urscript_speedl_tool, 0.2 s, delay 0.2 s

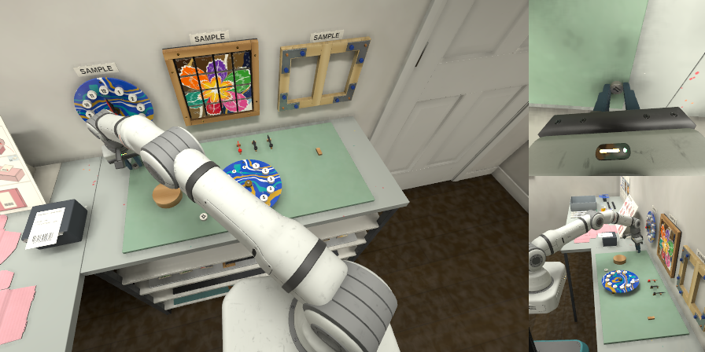R -463 720 588, -7 98 16, -91 0 -41, 23. Base. Head -7 53. Camera 748, 0 80 60, 100 0 0

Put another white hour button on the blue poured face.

speedl(in_tool([0.006, -0.046, -0.126, -0.06, 0.01, -0.34]), a=5)
rq_move(254)
set_base([0.000, 0.000, 0.00])
set_head([0.00, 0.00])
